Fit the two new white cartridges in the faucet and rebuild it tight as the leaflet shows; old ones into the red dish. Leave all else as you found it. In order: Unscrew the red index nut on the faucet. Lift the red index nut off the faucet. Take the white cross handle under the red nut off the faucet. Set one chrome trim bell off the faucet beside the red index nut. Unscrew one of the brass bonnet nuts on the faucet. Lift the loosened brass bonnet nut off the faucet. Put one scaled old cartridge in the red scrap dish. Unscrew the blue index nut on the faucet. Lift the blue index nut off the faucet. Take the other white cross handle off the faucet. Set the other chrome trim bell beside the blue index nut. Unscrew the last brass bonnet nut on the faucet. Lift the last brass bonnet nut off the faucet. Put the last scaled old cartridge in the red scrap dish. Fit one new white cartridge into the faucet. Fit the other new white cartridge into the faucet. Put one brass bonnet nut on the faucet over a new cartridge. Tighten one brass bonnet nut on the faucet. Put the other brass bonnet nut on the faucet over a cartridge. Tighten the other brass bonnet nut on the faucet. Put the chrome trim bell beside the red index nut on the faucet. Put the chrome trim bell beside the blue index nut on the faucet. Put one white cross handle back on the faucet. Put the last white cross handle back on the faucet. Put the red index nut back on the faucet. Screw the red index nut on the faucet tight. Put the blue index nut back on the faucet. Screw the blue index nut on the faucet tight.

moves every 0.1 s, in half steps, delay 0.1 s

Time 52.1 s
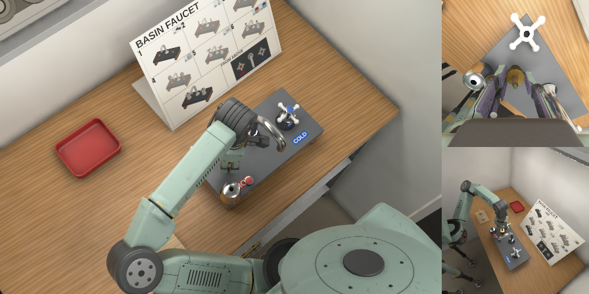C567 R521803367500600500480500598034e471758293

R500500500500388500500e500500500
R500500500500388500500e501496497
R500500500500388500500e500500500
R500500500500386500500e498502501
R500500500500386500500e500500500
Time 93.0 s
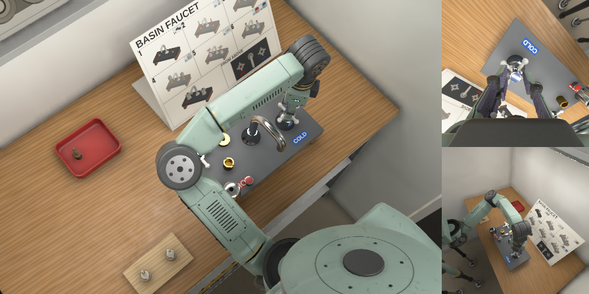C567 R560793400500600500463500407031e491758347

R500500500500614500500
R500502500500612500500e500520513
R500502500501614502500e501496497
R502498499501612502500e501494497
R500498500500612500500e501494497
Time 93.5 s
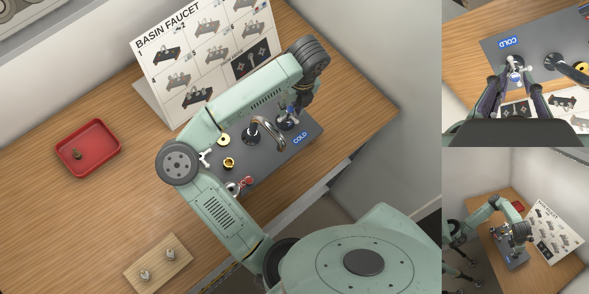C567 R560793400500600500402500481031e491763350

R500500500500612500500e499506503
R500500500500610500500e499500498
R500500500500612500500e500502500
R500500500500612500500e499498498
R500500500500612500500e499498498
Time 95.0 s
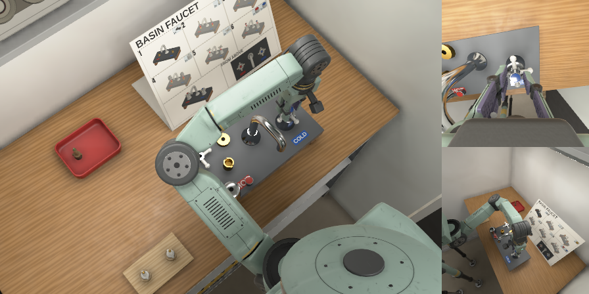C567 R560793400500600500594500535031e491763350

R500500500500612500500e501496497
R500500500500614500500e500506504
R500500500500612500500
R500500500500606500500e502510508
R500502500500568500500
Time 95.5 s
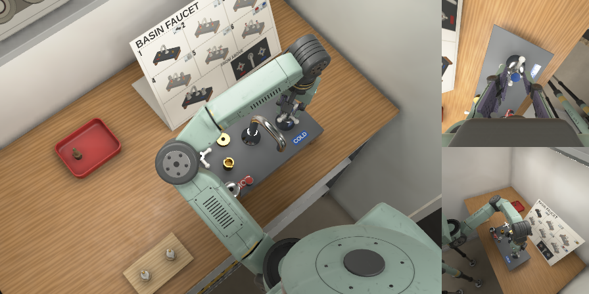C567 R560793400500600500580500441031e491766352

hold
Re501494497
hold
hold
hold
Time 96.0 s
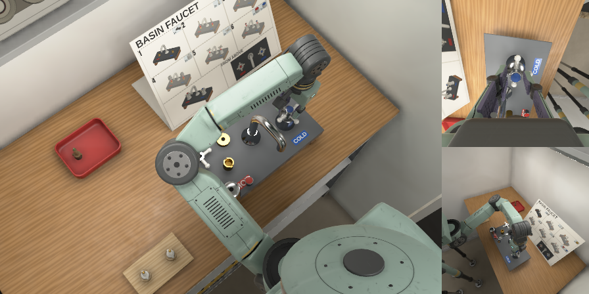C567 R560793400500600500573500432031e491765351

hold
R500500500500500500480
R500500500500496500500
R500500500500484500500
R500500500500466500500
R499500503500434500500
R499500503500406500500
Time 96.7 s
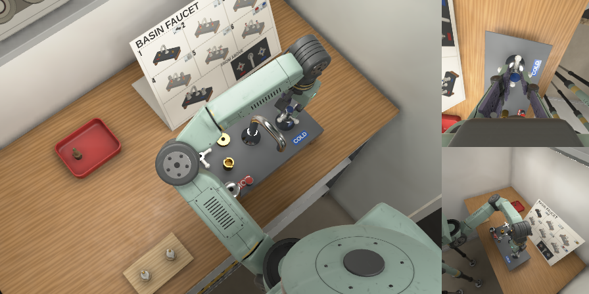C567 R560793400500600500584500445021e491762350

R498500501501392502500
R498500501501386502500e505464478
R498500501501386502500e504474485
R498500501501388502500e501494497
R498500501499388503500e502494499
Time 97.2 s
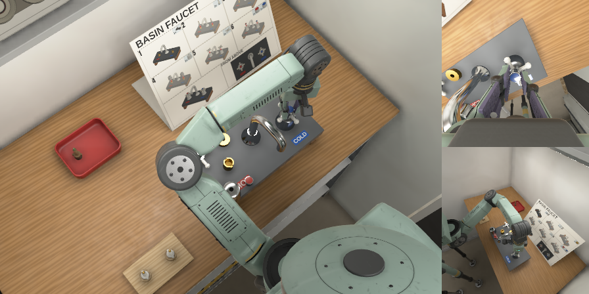C567 R560793400501600500593499537021e491755345

R498500501498388501500e503498501
R498500501498386501500e499500498
R498500501498386501500e502496499
R498500501498388501500e501500502
R498500501498388501500e502496499
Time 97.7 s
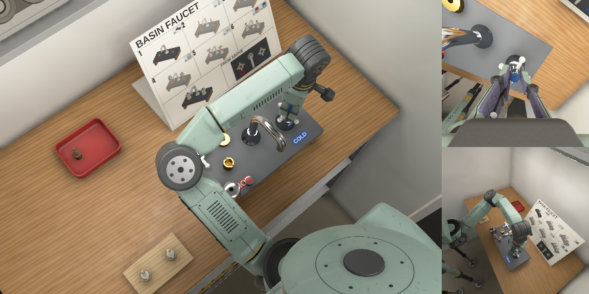C567 R560793400501600500519500598021e491755345

R498500501498390501500e503500501
R497500499498384501500e501508506
R497500499498386501500e500504504
R500500500498388501500e501500502
R500500500500388500500e501500502
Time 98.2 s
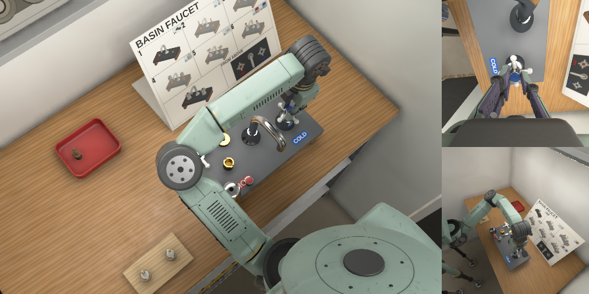C567 R560793400500600500429500570021e491755345

R500500500500388500500e501498497
R500500500500388500500e500502500
R500500500500386500500e499498498
R500500500499386498500e497500497
R500500500500390500500e499500498
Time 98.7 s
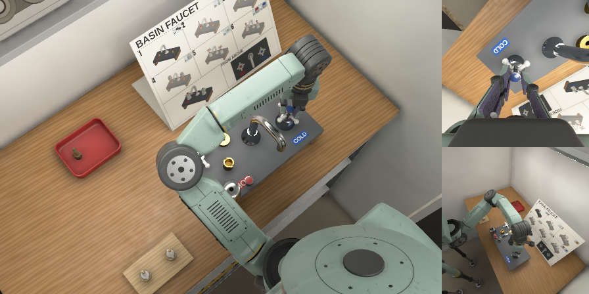C567 R560793400500600500402500478021e491754345

R500500500500388500500e501498497
R500500500500388500500e498502501
R500500500500386500500e499496498
R500500500500388500500e499498498
R501500502500386500500
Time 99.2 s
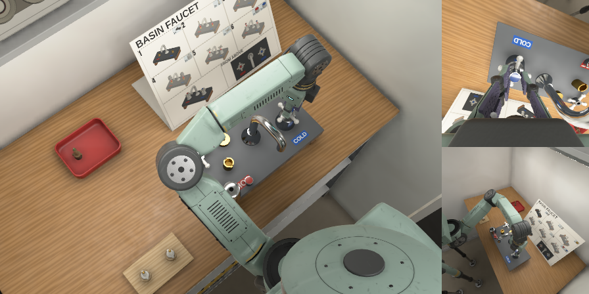C567 R560793400500600500464500407021e492754345

R499500503500394500500e505480487
R499500503500432500500
R499500503500472500500
hold
hold
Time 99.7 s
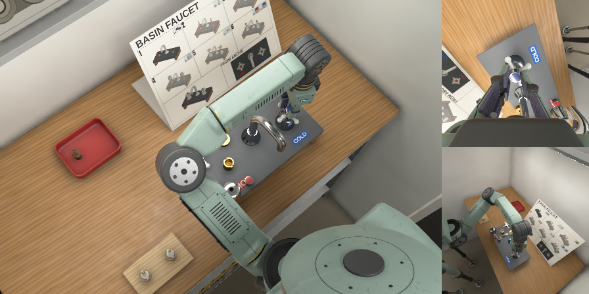C567 R560793400500600499524499403021e492751343

R499500503502502499510
R499500503502506499500
R499500503500518500500e497512508
R500500500501534502500
R500500500500564500500
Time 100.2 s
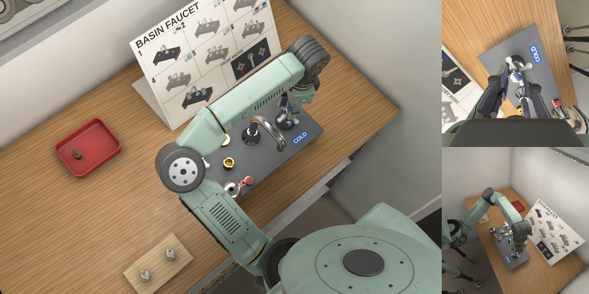C567 R560793400500600500516500401031e492753344

R499500498500592500500e493544528
R500500500500608500500
R500500500500612500500
R502500499500612500500e500522515
R502502499500612500500
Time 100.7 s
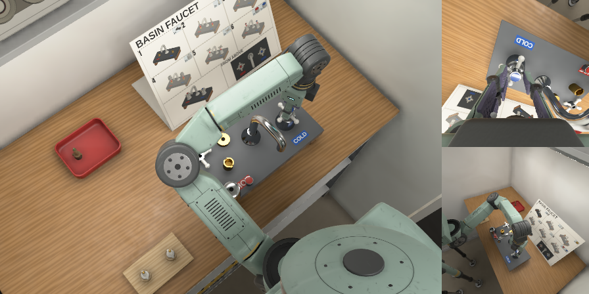C567 R560793400500600500437500422031e491763350

R500500500501612502500e501500502
R500500500500612500500e500498500
R500500500500612500500e500492496
R500500500500610500500e500494496
R498500501500612500500e500500500
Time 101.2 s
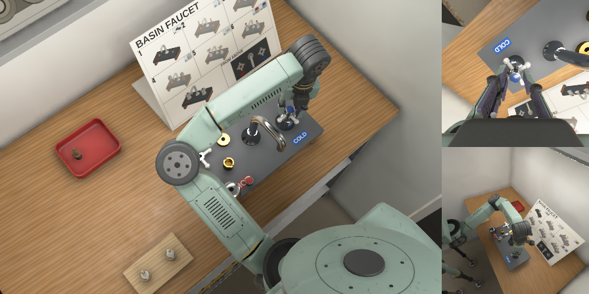C567 R560793400500600500400500510031e491763350

R500500500500612500500e498504501
R500500500500612500500e499506503
R500500500500612500500e500494496
R500500500500612500500
R500500500500602500500e499498498
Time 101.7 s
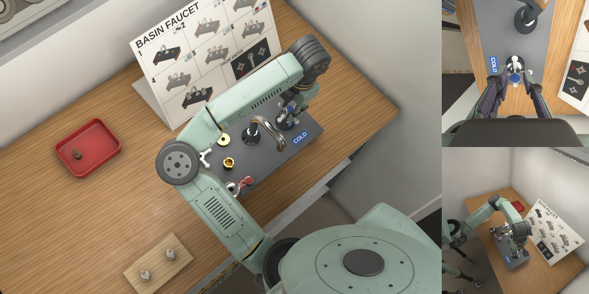C567 R560793400500600500454500589031e491763351

R501500502500566500500e499490494
R500498500500526500500
hold
hold
R500500500500498500480
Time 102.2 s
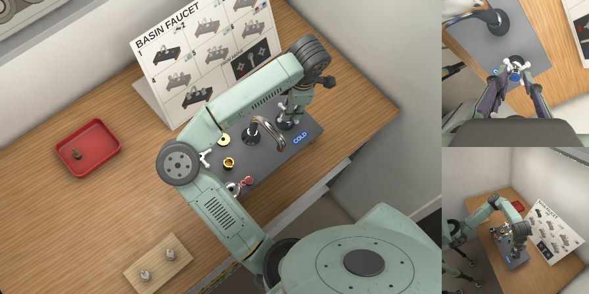C567 R560793400500600500491500600031e491762350

R500500500500496500500
R500500500500484500500
R500500500500466500500
R500500500500434500500
R500500500500406500500
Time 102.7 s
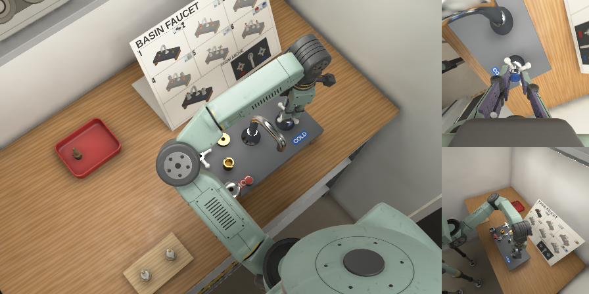C567 R560793400500600500475500597021e491759348

R500500500500392500500e503468479
R500500500500390500500e503482488
R500500500500388500500e500500500
R500500500500388500500e499498498
R500500500500388500500e500500500
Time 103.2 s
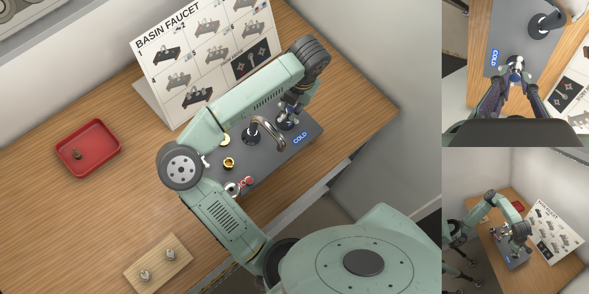C567 R560793400500600500407500536021e491755345

R500500500500388500500e500500500
R500500500500390500500e502498499
R500500500500388500500e501500502
R498500501500386500500e502498499
R500500500500388500500e500500500
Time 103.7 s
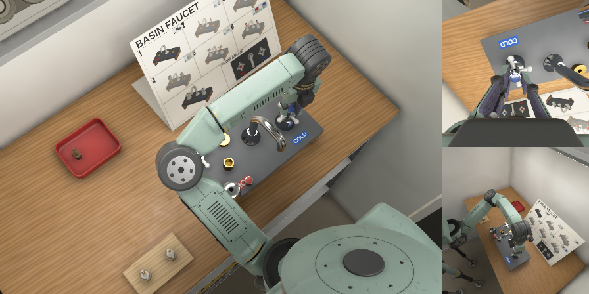C567 R560793400500600500418500443021e491755345

R500500500500386500500e500500500
R500500500500390500500e501494497
R498500501500390500500e504482489
R498500501500396500500e504490494
R498494501500434500500
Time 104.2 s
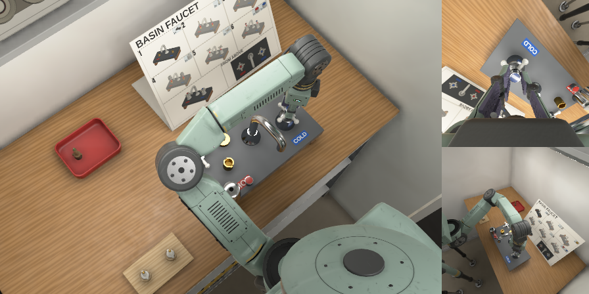C567 R560793400500600500504500400021e492753344

R498488501500474500500
R498488501
hold
hold
hold
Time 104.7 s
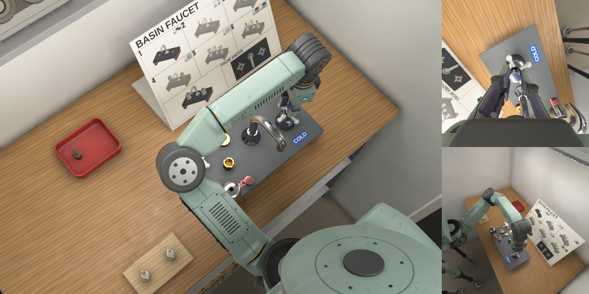C567 R559791400500600500524500403021e492752343

R502500499
hold
R502500499
R502500499
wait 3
R504480494500512500500
R508460488500526500500
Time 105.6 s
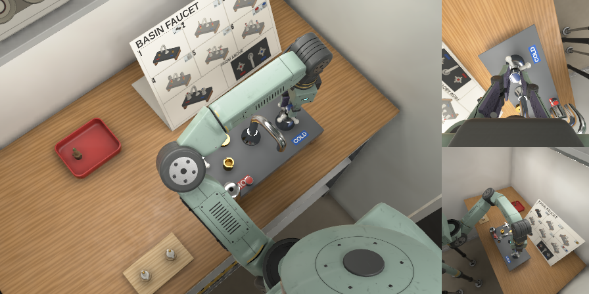C567 R560791400500600500523500403021e493752343

R518438472500540500500e510492508
R526432457500550500500e513492509
R534454445500556500500e509498511
R533492443498556501500e501512513
R525542458498556501500e490538520
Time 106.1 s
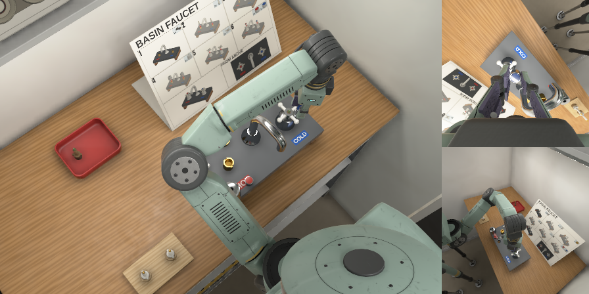C567 R566778390500600501483501401021e494751345

R515582475498556501500e481560526
R507602490498554501500e478572528
R504602494500556500500e478572523
R503588497499556498500e481546507
R501570497499550498500e484530499
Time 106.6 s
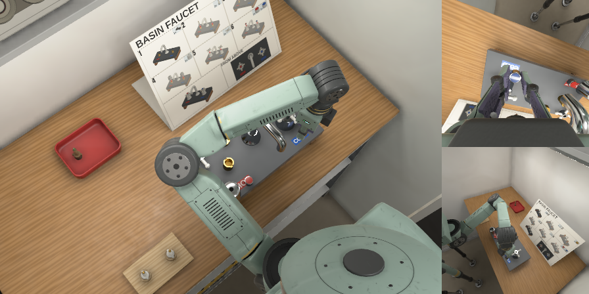C567 R569799385500600500438500421021e489766351

R500548500500534500500e488520499
R500532500502516499500
R500516500
hold
hold
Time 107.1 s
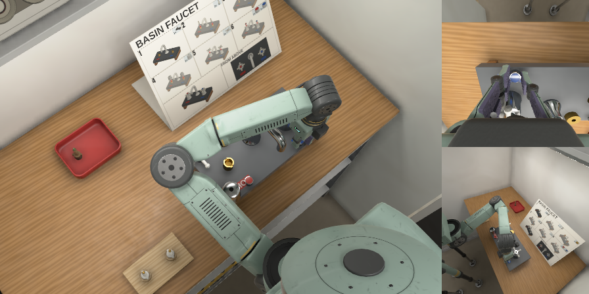C567 R569809385500600500423500436021e488770351

hold
R500500500500500500540
R500500500500500500540
R500498500500500500540
R500496500500500500540
R500496500500500500540
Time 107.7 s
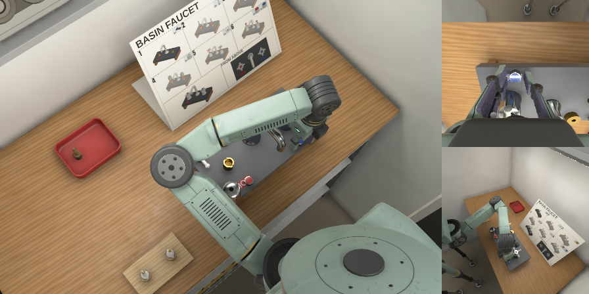C567 R569808385500600500423500436041e488769351

R500494500500500500540
R496478506500500500536
R490460516
R477440537
R467434557
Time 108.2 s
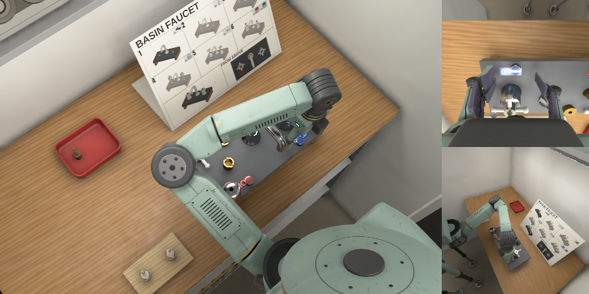C567 R567801388500600500423500436085e489766350

R459450565
R464482556e506488499
R477514535e499486489
R491532515e495494489
R498526501
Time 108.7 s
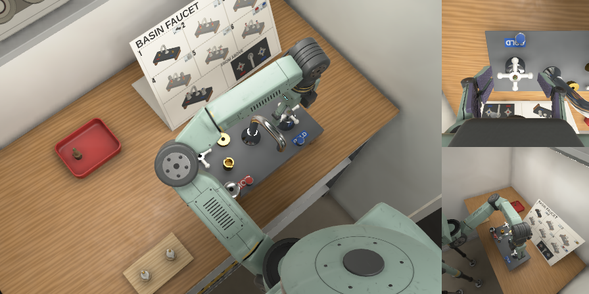C567 R560797400500600499423500436086e490763349

hold
hold
hold
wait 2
R498502501
hold
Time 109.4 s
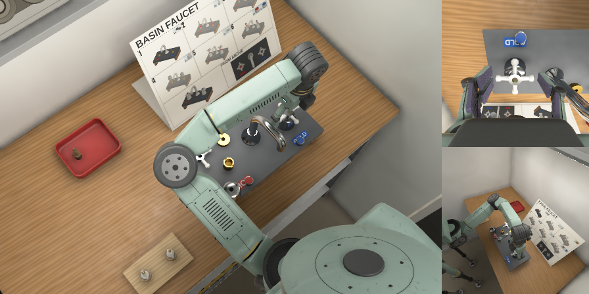C567 R560799399500600500423500436086e489763349

hold
hold
R500498500500500500476
hold
hold
hold
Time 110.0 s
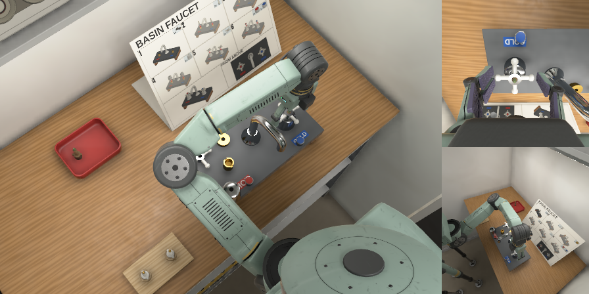C567 R559799400500600500423500436074e489763349

hold
hold
hold
hold
R500498500
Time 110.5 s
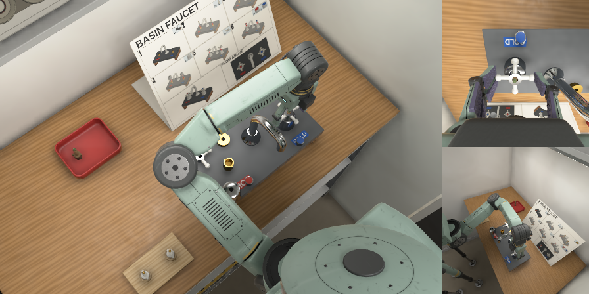C567 R559799400500600500423500436072e489763349

R500482500
R501462502
R501442506
R499440518
R497482541
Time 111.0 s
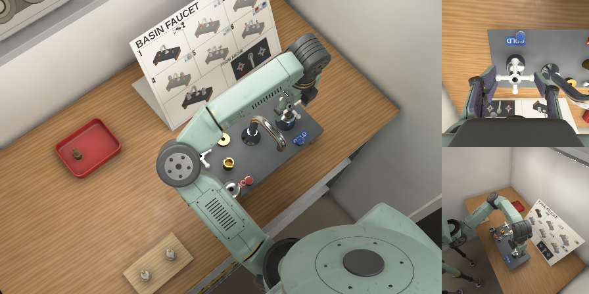C567 R560789401500600500423500436072e492759349

R494530564
R494568573
R494576569
R496572548
R497564532e498538519
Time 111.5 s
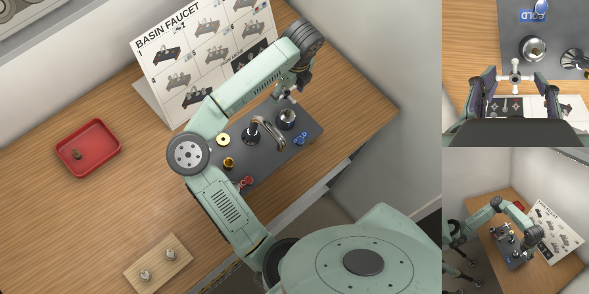C567 R558802417500600499423499436072e496765356

R499548516
R501534506
R500516500
hold
hold
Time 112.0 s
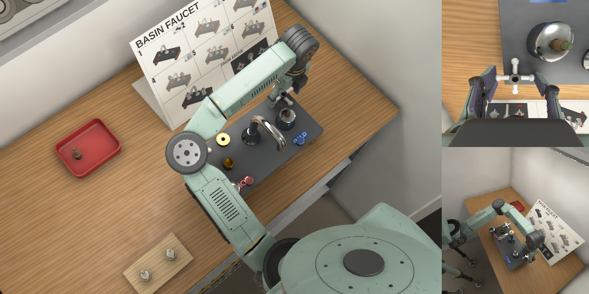C567 R558809419500600500423500436072e495769358

hold
R500504500500500500510
hold
R500502500
hold
hold
